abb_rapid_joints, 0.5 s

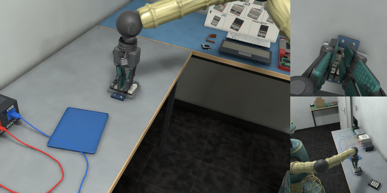R joints 123 35 53 97 -64 -71 -49, 782 -167 66, 0 1 -100, 99 13 0, 14. Torso joints 485. Camera 339 600 670, 34 -73 -60, -87 -48 10
MoveAbsJ [122.7,34.7,52.7,96.8,-64.0,-71.4,-48.6], vmax, fine, tool0;
g_MoveTo 13.9;
Set_torso [485.0];

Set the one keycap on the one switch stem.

MoveAbsJ [122.0,34.5,51.9,97.1,-64.6,-69.9,-47.8], vmax, fine, tool0;
g_MoveTo 9.8;
